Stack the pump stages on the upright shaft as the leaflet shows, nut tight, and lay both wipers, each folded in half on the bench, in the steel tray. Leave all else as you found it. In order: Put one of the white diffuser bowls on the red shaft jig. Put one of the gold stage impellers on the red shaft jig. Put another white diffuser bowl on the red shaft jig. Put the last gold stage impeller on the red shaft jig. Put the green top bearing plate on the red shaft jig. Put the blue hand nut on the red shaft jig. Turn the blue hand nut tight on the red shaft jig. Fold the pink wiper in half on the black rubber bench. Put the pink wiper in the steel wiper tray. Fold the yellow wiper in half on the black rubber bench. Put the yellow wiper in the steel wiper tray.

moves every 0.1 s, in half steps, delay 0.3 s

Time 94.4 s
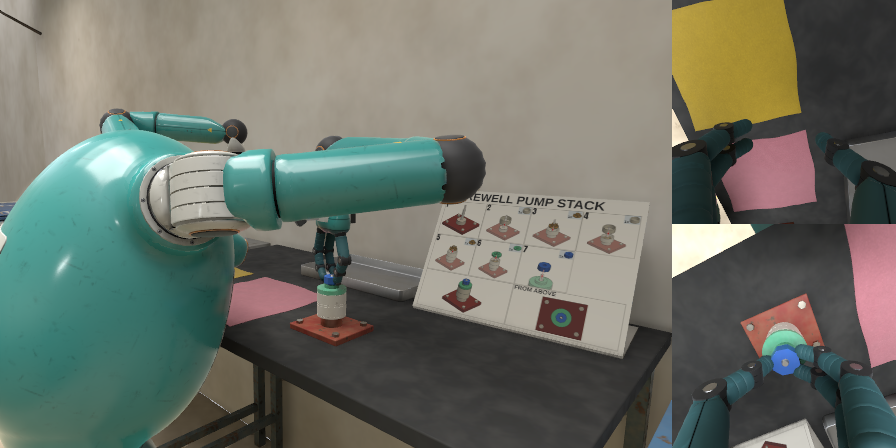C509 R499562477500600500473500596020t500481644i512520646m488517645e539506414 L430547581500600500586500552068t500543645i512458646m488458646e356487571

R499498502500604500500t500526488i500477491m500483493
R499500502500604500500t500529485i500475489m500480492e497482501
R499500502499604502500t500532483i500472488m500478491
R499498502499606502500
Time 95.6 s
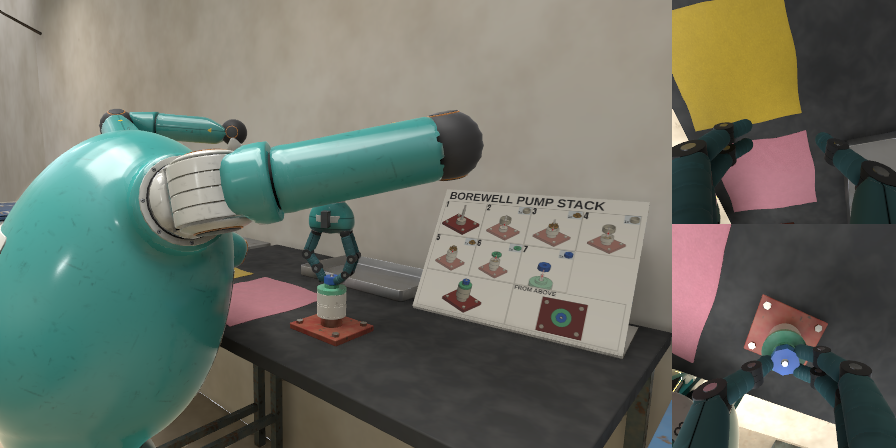C509 R498562477500600500586500450020t500481645i512519646m488516645e538498414 L430547581500600500586500552068t500543645i512458646m488458646e356487571

hold
Rt500517493i500485495m500489496
R503500499500496500500t500499500i500499500m500499500
R503500499500494500500t500499500i500501500m500501500
R502500501500486500500t500498500i500503500m500503500
R502500501500452500500t500498500i500504500m500504500
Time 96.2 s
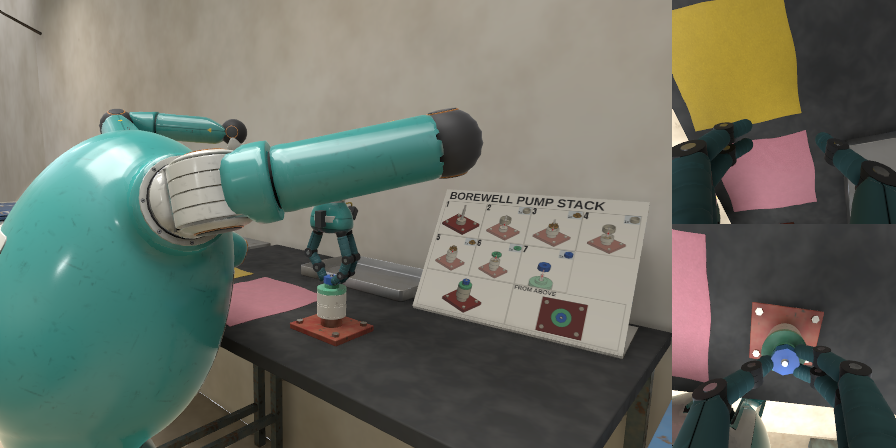C509 R498562477500600500585500447022t500479645i512520647m488517646e538498414 L430547581500600500586500552068t500543645i512458646m488458646e356487571

R502500501500416500500t500496500i500505500m500507500
R501500498500400500500t500496500m500507501e501508498
R501500498500396500500i500502500
R500500500501396498500t500499500
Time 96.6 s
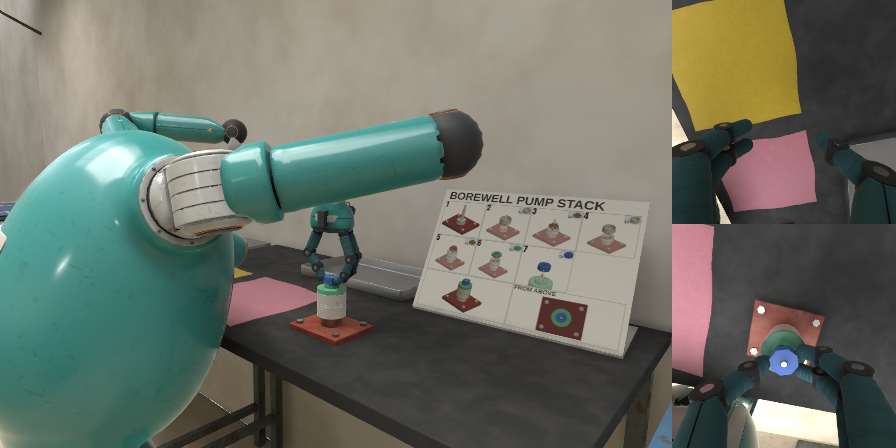C509 R498562477500600500598500478029t500476645i512524647m488521646e538500414 L430547581500600500586500552068t500543645i512458646m488458646e356487571

R500502500501396498500m500501500
R502500501498394499500
R502500501498394499500
R499500502501394498500e501506503
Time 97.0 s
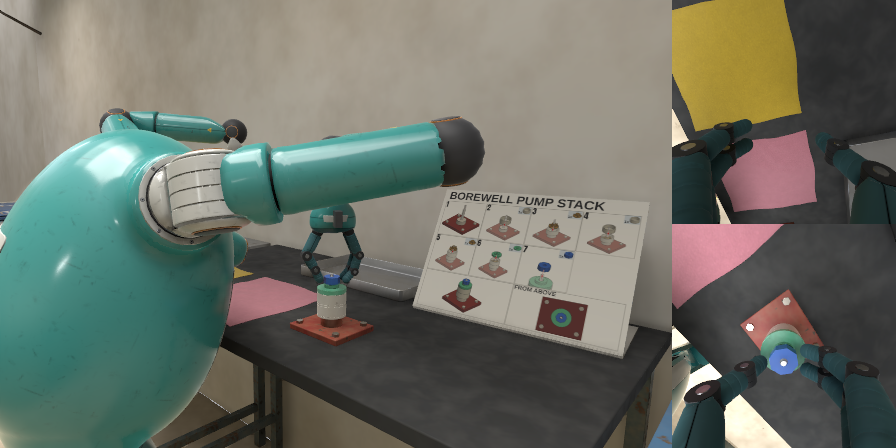C509 R498562477500600500590500544035t500473645i512526647m488526647e539502413 L430547581500600500586500552068t500543645i512458646m488458646e356487571

R500500500501394498500
R500500500498396499500
R501500503498396499500
R499500502500396500500
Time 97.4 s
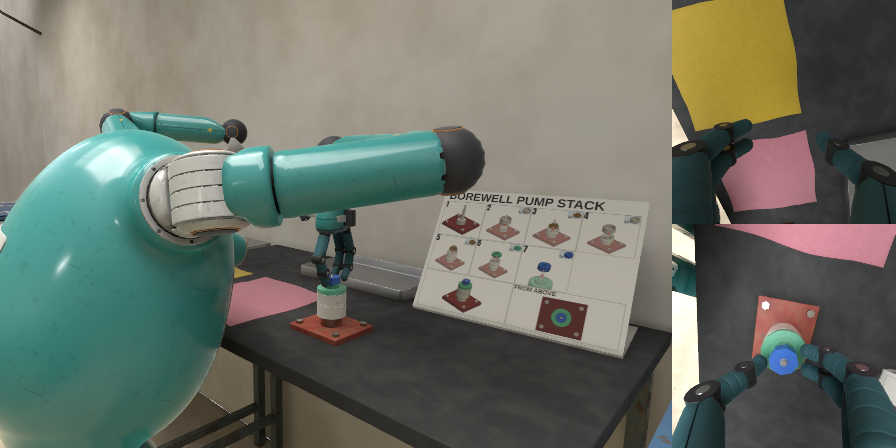C509 R499562477500600500523500597036t500473645i512526647m488526647e539504414 L430547581500600500586500552068t500543645i512458646m488458646e356487571

R500500500500396500500e500506500
R500500500501396498500
R499500502501394498500
R497500501500394500500
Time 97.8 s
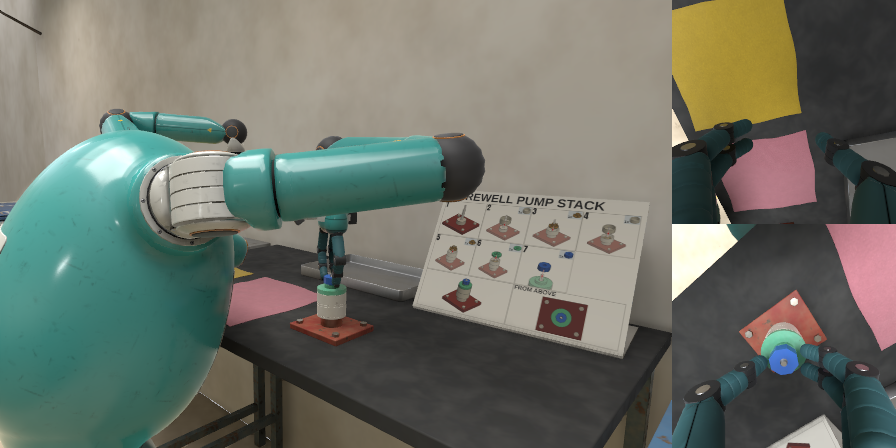C509 R499562477500600500457500590036t500473645i512526647m488526647e539507414 L430547581500600500586500552068t500543645i512458646m488458646e356487571

R499500502500394500500
R500500500499396497500
R500500500501396498500e499504504
R498500499501394498500
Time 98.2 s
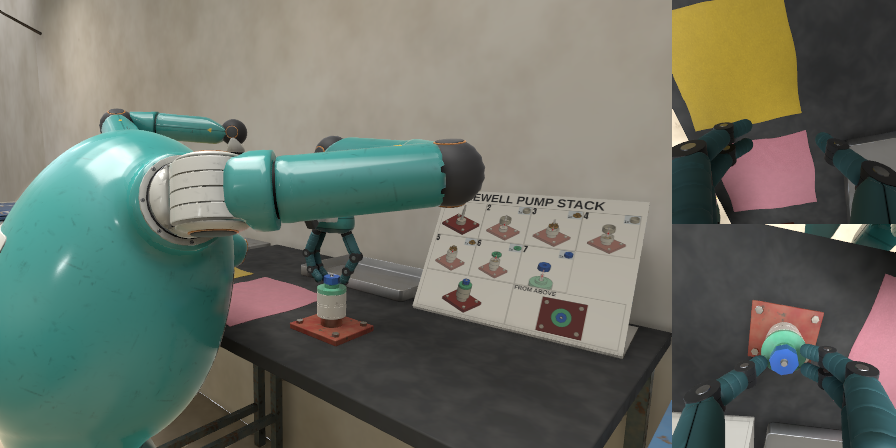C509 R499562477499600500406499534036t500473645i512526647m488526647e539509415 L430547581500600500586500552068t500543645i512458646m488458646e356487571

R498500499501394498500
R498500499498396499500
R500500500498396499500
R500500500500396500500
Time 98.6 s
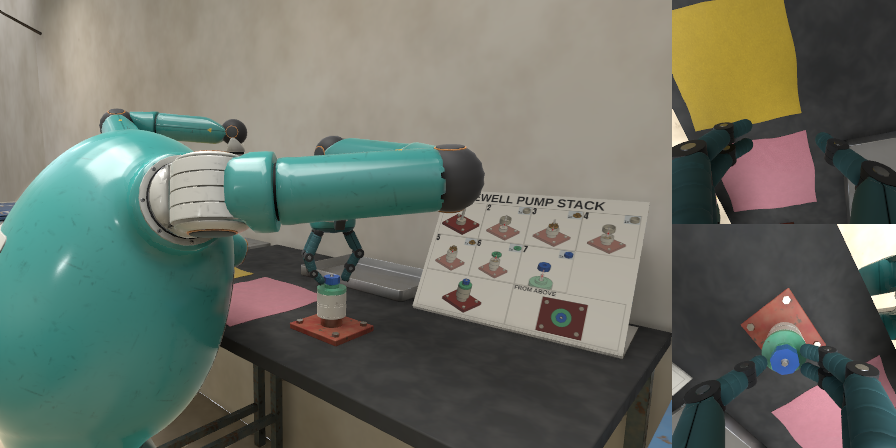C509 R498562477500600500414500449036t500473645i512526647m488526647e540511415 L430547581500600500586500552068t500543645i512458646m488458646e356487571

R499500497501394498500e501504498
R499500497501394498500
R500500500500402500500
R500500500500438500500
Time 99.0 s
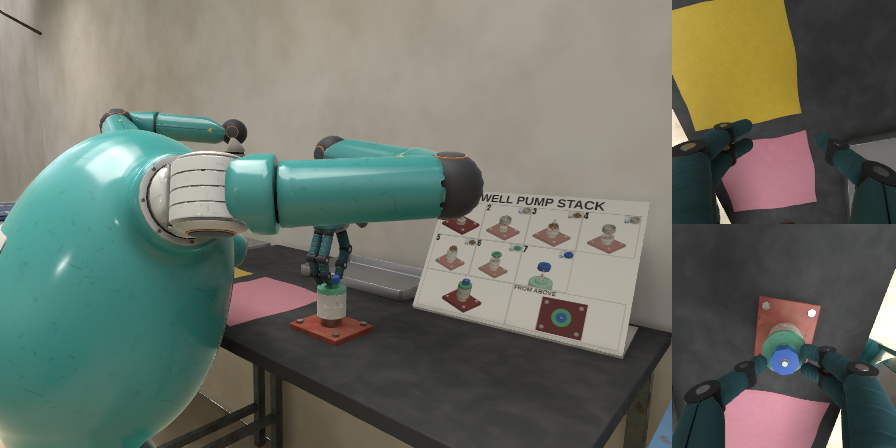C509 R498562477500600500465500406036t500473645i512526647m488526647e540513416 L430547581500600500586500552068t500543645i512458646m488458646e356487571

hold
hold
hold
Rt500508500i500491500m500492500
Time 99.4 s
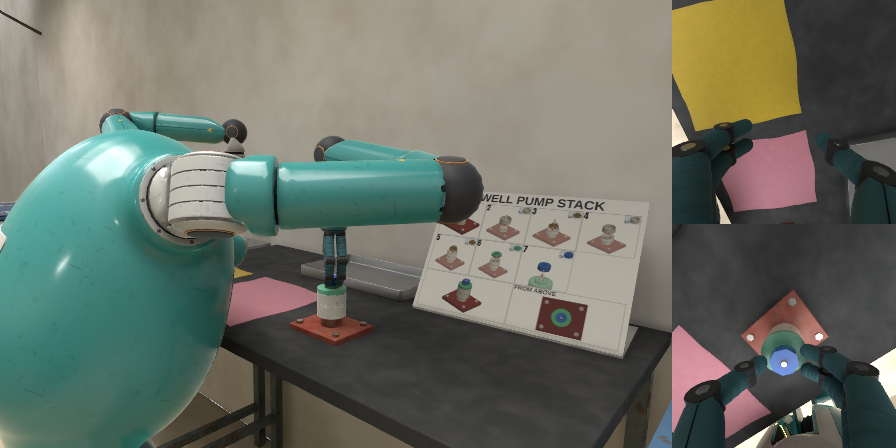C509 R498562477500600500521500402036t500473645i512526647m488526647e540514416 L430547581500600500586500552068t500543645i512458646m488458646e356487571

R500500500500504500500t500511500i500488500m500488500
R500500500500508500500t500512500i500488500m500488500
R500500500500518500500t500505498i500497498m500497499
R500502500500552500500t500518492i500487494m500490495
R502502501499586502500t500526486i500479490m500483491
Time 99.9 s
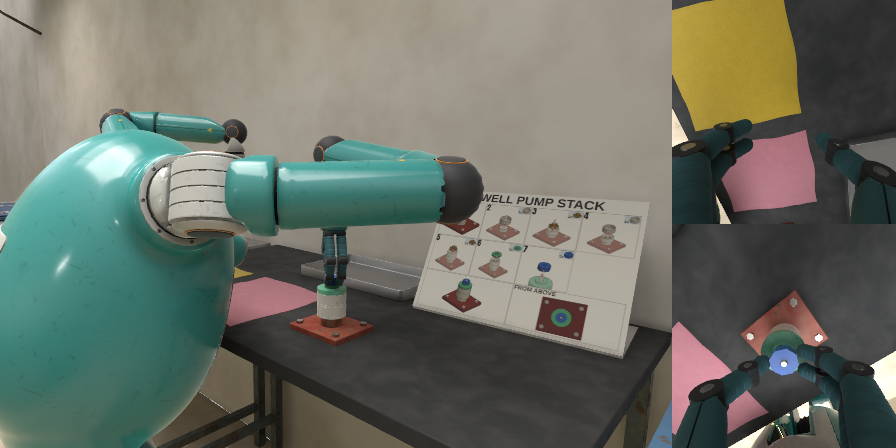C509 R498562477500600500518500402023t500479646i512520648m488518647e540514416 L430547581500600500586500552068t500543645i512458646m488458646e356487571

R502500501499600502500t500522490i500483493m500487494e501488498
R502500501500604500500t500524488i500480492m500485494
R501500498500604500500t500527486i500477490m500482492
R501500498500604500500t500529483i500475488m500480490
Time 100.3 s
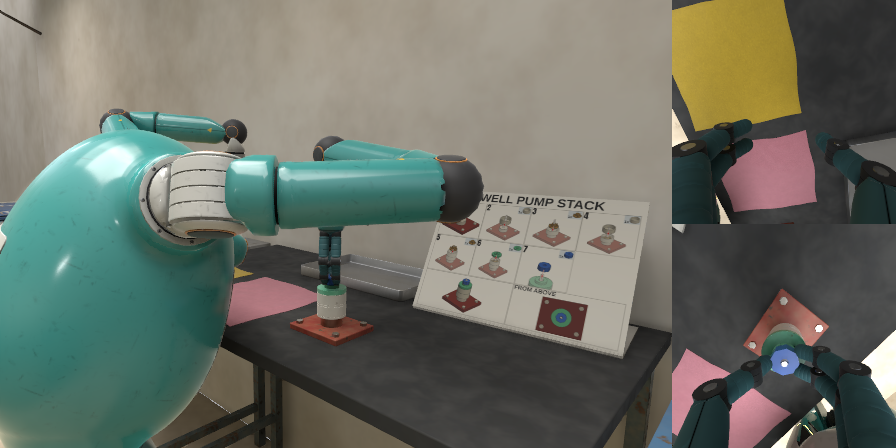C509 R498562477500600500466500406021t500480645i512519646m488517646e540513416 L430547581500600500586500552068t500543645i512458646m488458646e356487571

R501500498499606502500t500529484m500480491
R501498498501606503500e497486497
R501498498502604501500
R501498498500604500500
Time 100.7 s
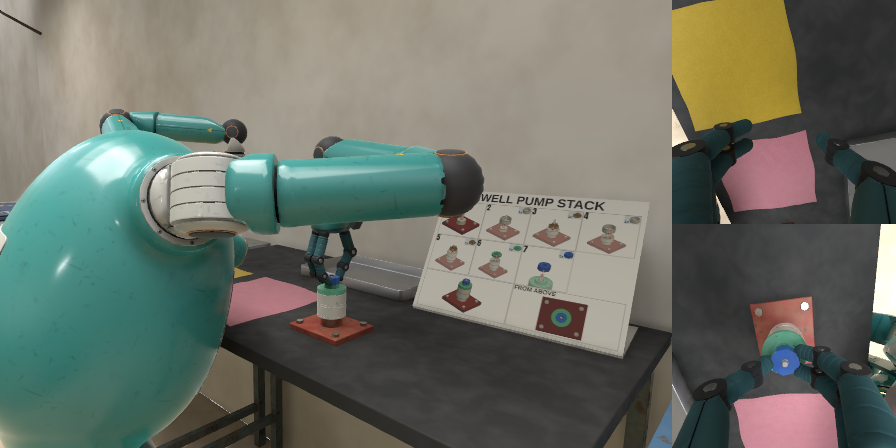C509 R498562477500600500414500448020t500481644i512519646m488517645e540511416 L430547581500600500586500552068t500543645i512458646m488458646e356487571

R501498498499606502500
R500498500499606502500
R500498500500604500500t500527486i500477490m500482492e499482497
R498498499502604501500t500524488i500479491m500485493
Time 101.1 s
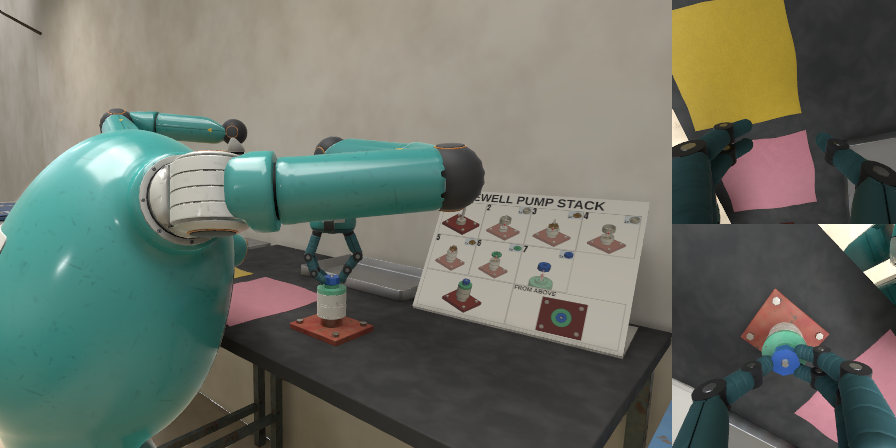C509 R499562477500600500403500523020t500481644i512519646m488517645e539509415 L430547581500600500586500552068t500543645i512458646m488458646e356487571

R498498499502606501500t500520491i500482493m500488495
R500498500500606500500
R500498500500604500500t500523489i500480492m500485494
R500498500502604501500
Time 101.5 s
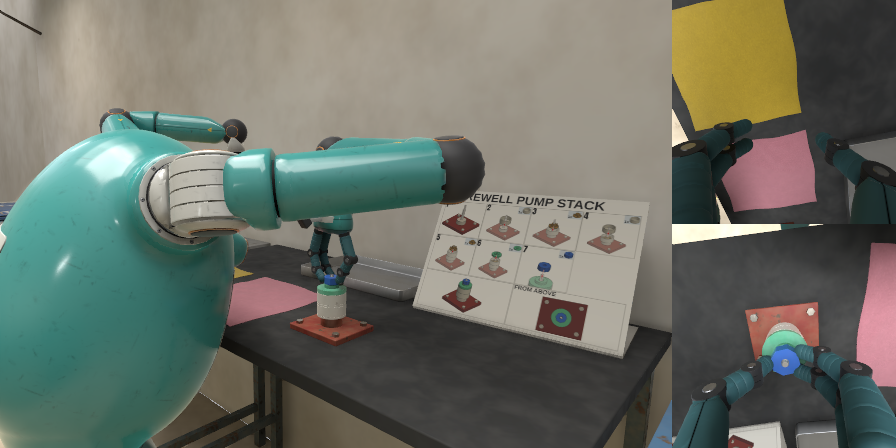C509 R499562477500600500456500590021t500480644i512519646m488517645e539506414 L430547581500600500586500552068t500543645i512458646m488458646e356487571

R500498500502604501500e499484497
R499498502499604502500t500526487i500477490m500483493
R499498502499606502500t500529484i500475488m500480491
R499498502502606501500
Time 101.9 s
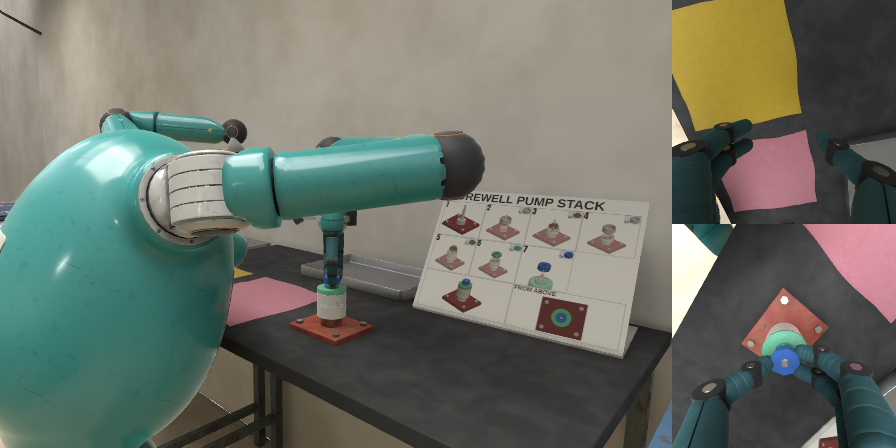C509 R499562477500600500530500595020t500481644i512519646m488517645e539504414 L430547581500600500586500552068t500543645i512458646m488458646e356487571

R499498502502606501500
R501498503500604500500i500475489e498486499
R501498503500604500500
R501498503500604500500
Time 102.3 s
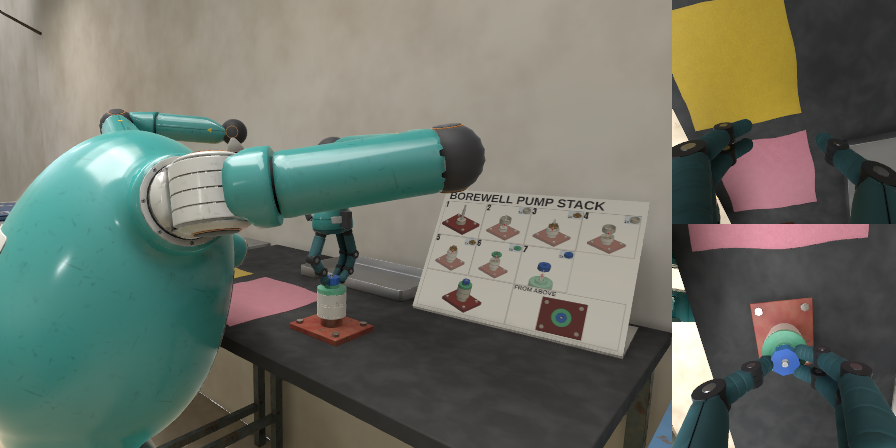C509 R498562476500600500589500546020t500481644i512519646m488517645e539502414 L430547581500600500586500552068t500543645i512458646m488458646e356487571

R502498501502606501500e497484497
R502498501502600501500
R502498501500562500500
R502498501500522500500
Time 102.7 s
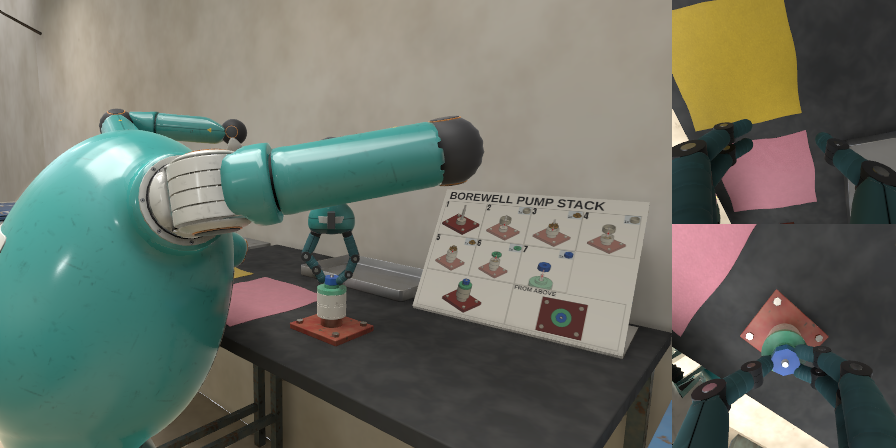C509 R498562477500600500596500471020t500481644i512519646m488517645e538499414 L430547581500600500586500552068t500543645i512458646m488458646e356487571

hold
hold
Rt500522489i500480492m500485494
R503498499500496500500t500508497i500493498m500495498
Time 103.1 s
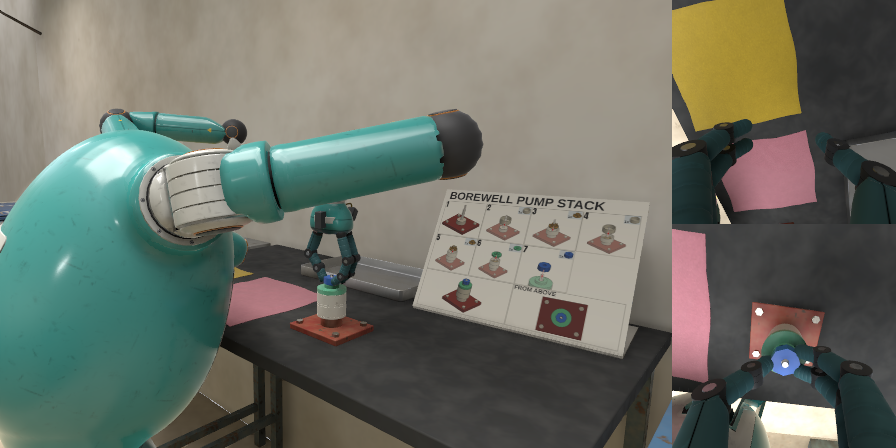C509 R498562477500600500584500446020t500481644i512519646m488517645e538498414 L430547581500600500586500552068t500543645i512458646m488458646e356487571

R502498501500494500500t500499500i500501500m500501500
R502498501500486500500t500498500i500502500m500502500
R502500501500452500500t500498500i500503500m500503500
R503500499500416500500t500498500i500503500m500503500
R501500498498400499500m500503500
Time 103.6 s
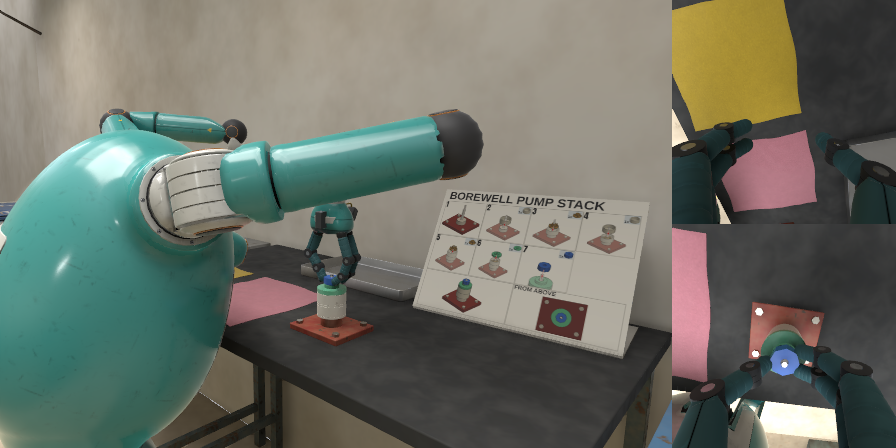C509 R498562477500600500586500449024t500478644i512521646m488518645e538499414 L430547581500600500586500552068t500543645i512458646m488458646e356487571

R501500498498396499500e502506501
R502500501500396500500t500500499m500501500
R502500501501394498500i500501500m500502500
R500500500501396498500t500499501m500503501
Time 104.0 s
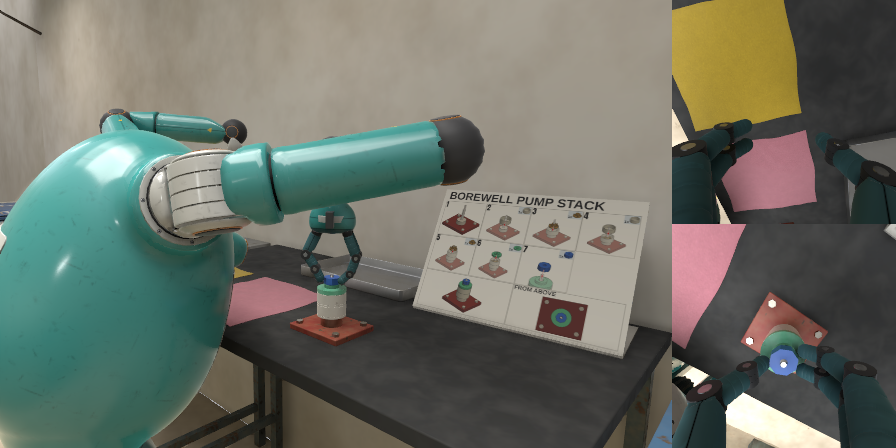C509 R498562477500600500600500506030t500476645i512524646m488521645e538501414 L430547581500600500586500552068t500543645i512458646m488458646e356487571

R500500500500394500500t500499501i500501500
R502500501498394499500
R501500503499396497500t500499500i500501500e501506503
R499502502501396498500m500501500
